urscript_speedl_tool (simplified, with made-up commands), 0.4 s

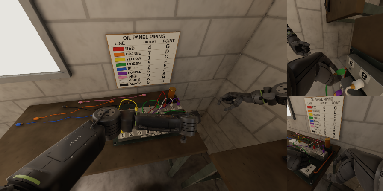R 398 394 353, -56 81 -17, -28 0 96, 17, tips 12 19 104, 13 60 105, 6 37 62, -8 34 55, -18 33 50. L 243 480 345, -8 69 72, -100 -3 -9, 5, tips 13 -27 104, 13 -51 106, 6 -38 52, -8 -36 47, -18 -35 43. Base. Head 0 42. Camera 570, 0 67 74, 100 0 0

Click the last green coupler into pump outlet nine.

right: speedl(in_tool([0.000, 0.000, 0.000, 0.00, 0.00, 0.00]), a=5)
right: rq_move(201)
right: set_thumb([0.000, 0.000, 0.000])
right: set_index([0.000, 0.000, 0.000])
right: set_middle([0.000, 0.000, 0.000])
right: set_ring([0.000, 0.000, 0.000])
right: set_little([0.000, 0.000, 0.000])
left: speedl(in_tool([0.005, 0.000, 0.000, 0.00, -0.03, 0.01]), a=5)
left: rq_move(255)
left: set_thumb([-0.004, 0.003, 0.002])
left: set_index([0.000, 0.000, 0.000])
left: set_middle([0.000, 0.000, 0.000])
left: set_ring([0.000, 0.000, 0.000])
left: set_little([0.000, 0.000, 0.000])
set_base([0.000, 0.000, 0.000])
set_head([0.00, 0.00])
